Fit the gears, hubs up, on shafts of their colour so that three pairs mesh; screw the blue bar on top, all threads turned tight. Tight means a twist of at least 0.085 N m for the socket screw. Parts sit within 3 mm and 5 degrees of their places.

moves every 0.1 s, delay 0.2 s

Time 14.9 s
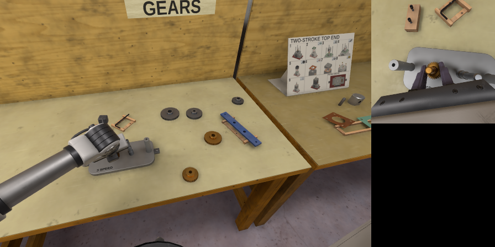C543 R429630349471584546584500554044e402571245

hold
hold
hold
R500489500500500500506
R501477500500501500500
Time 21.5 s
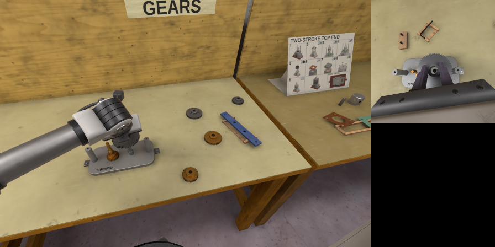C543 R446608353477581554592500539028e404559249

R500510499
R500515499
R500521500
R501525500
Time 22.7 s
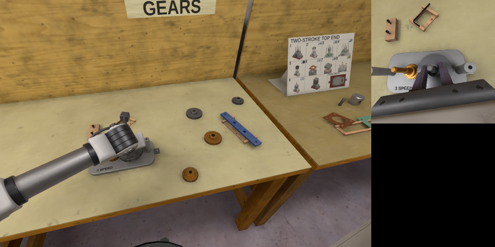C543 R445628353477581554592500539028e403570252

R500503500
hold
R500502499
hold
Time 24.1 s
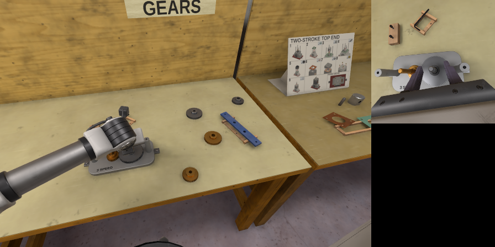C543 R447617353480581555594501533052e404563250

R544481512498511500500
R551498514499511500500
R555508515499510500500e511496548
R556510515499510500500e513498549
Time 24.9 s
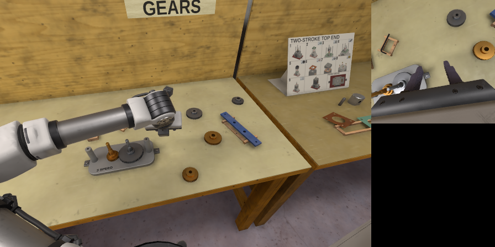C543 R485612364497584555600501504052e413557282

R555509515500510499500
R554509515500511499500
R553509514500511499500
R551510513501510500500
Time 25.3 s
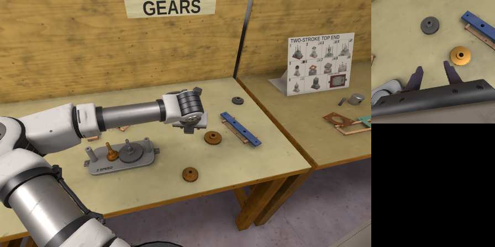C543 R508616371506584554599500489052e424559300

R542513511501508500500
R532515508501507500500
R518517504500505499500
R508515502500503499500
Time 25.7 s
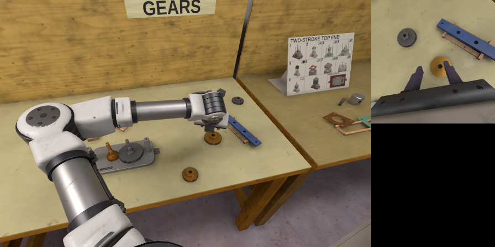C543 R525621376512583554597501477052e435563313

R501509501
R501503500501501500500
hold
hold
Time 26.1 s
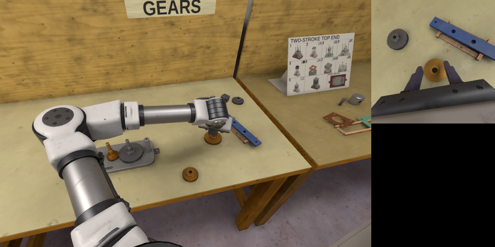C543 R528625376514583554597500474052e436566314

R499509501
R500517501e501506502
R500520501
R500516500500500500460
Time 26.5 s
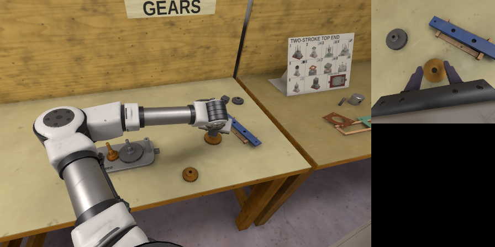C543 R528629376514583554597500474052e436567314

R500511500500500500460
R500505500500500500460
hold
R500500500500500500460
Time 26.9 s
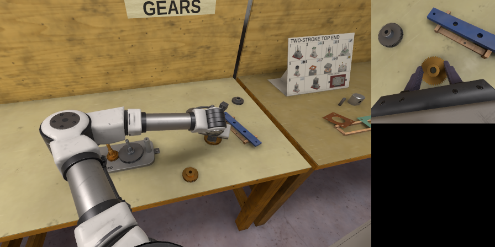C543 R528634376514583554597500474048e436570315

R500500500500500500466
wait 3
R500489500
R498476499500499500500
R487464497500495500500
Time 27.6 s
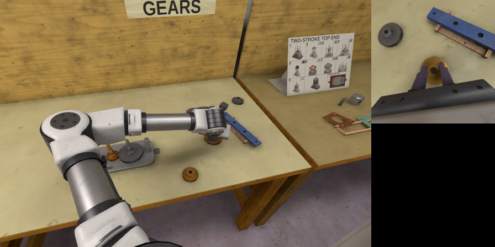C543 R528634376514583554597500474030e436569315

R474460493500490500500
R460464490500488500500
R450473488500487500500
R444481486500487500500
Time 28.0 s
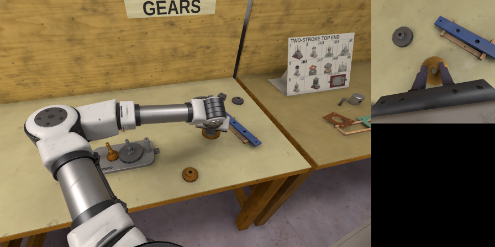C543 R521620374509583555599500483030e430561308

R442484485501486500500e471488458
R442487485501486500500e472491456
R441489485500486500500e474493454
R441491485500487500500e477496453
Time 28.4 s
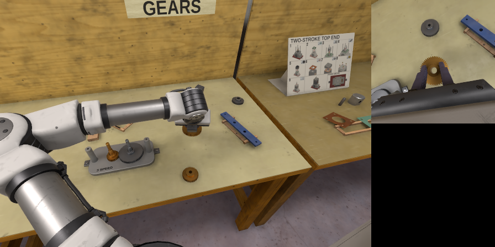C543 R498612368499583556600500502030e418556291

R441492484500487500500e480498453
R441492484500487500500e483499453
R441493484500486500500e486499454
R442494484500486500500e489500455
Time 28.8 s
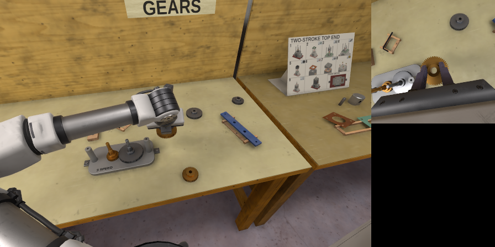C543 R474609362489583554598500520030e409555272

R442494484500487500500e492500456
R443495484500487501500
R445495485500487501500
R452497487500489500500
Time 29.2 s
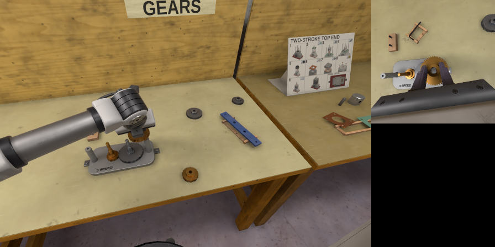C543 R450607355479583551592500538030e406556253

R460499489500491500500
R473504492500494500500
R484506495500496501500
R494505498
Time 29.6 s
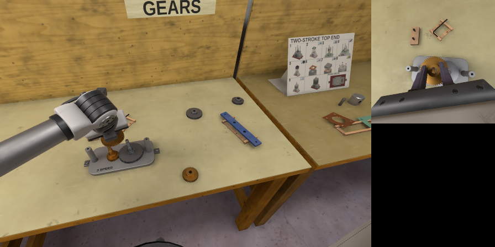C543 R432607350471583547586500552030e405557243

R499501499501499500500
hold
hold
R500501500
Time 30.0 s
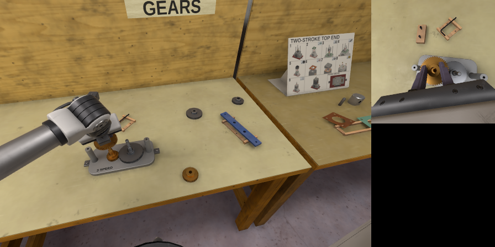C543 R429609349470583547584500554030e405558242

R501503500
R501509500
R501515500
R500520500
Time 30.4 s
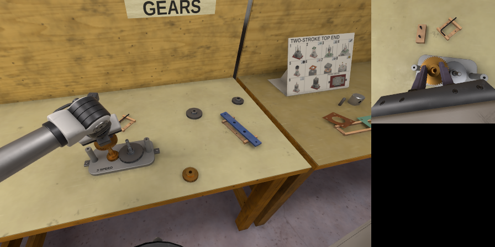C543 R429610349470583547584500554030e404559242

R500520500
R501518499
R501514499
R501511499
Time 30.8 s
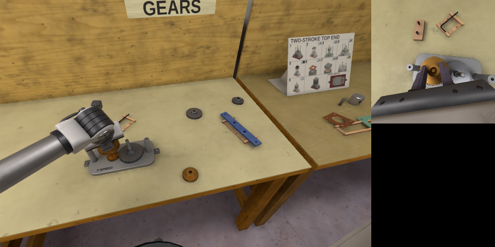C543 R429618349470583547584500554030e404563243

R501511500
R500508500
R500506500500500500516
R500503500
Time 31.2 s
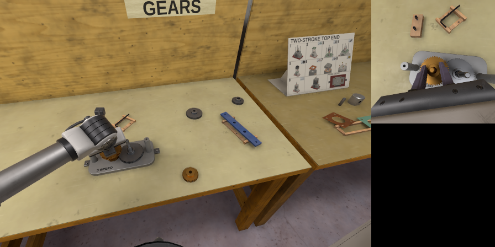C543 R429623349470583547584500554030e403566244

R500502500
hold
hold
hold
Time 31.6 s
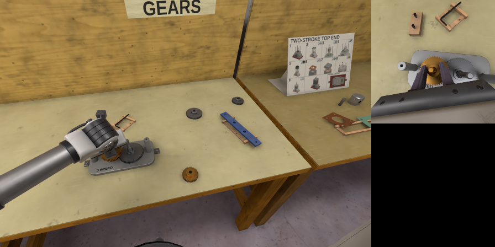C543 R429625349470583547584500554045e403567244

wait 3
R501489500500501500506
R502476500
R507463504499504500500
R515460510499506499500
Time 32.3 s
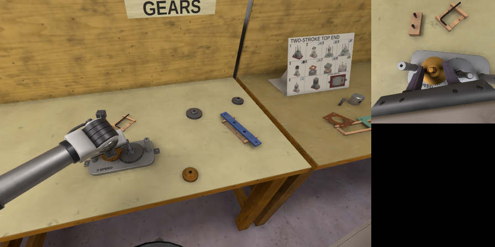C543 R429622349470583547584500554046e403564243

R529471520499508499500
R541487528499509499500e505488540
R548499533499509499500
R550503533500509499500
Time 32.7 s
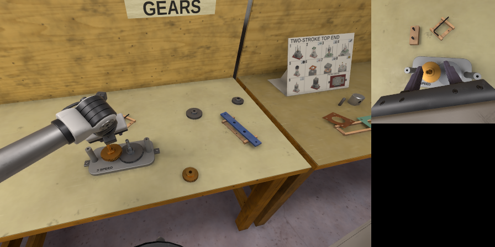C543 R438609355475584549589500546052e405558253

R550504533500509500500
R549504533501509500500
R550504533501509500500
R549505532500509499500
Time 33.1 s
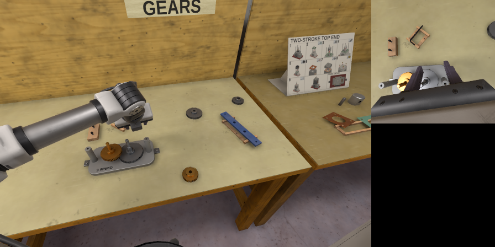C543 R458610369482584551594500534052e410557274

R549504533500509499500
R549504533501509499500
R550504532501509500500
R549504532501509500500
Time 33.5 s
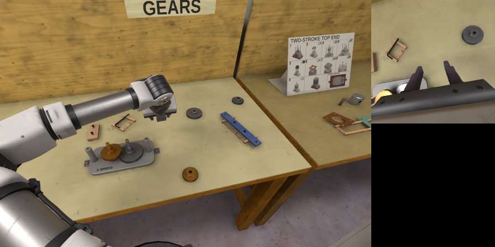C543 R478611383489584553598499522052e419559294

R549504533501510500500
R549504533502509499500
R550503532502509500500
R549504532502509500500
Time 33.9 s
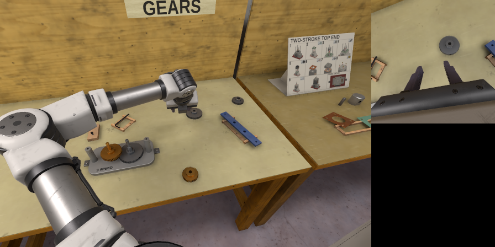C543 R498613396496584554600499509052e432561310

R549504533502509500500
R548504533502509500500
R549503533502509500500
R549503532502509499500
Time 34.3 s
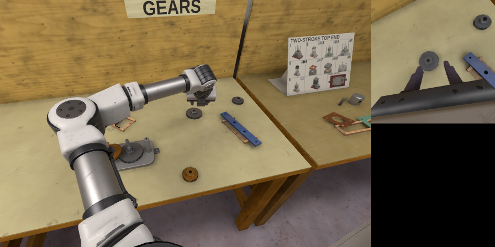C543 R518615410503583556600499496052e448565323

R549503533502509499500
R548504533503509500500
R549504533503509500500
R549503533503508500500
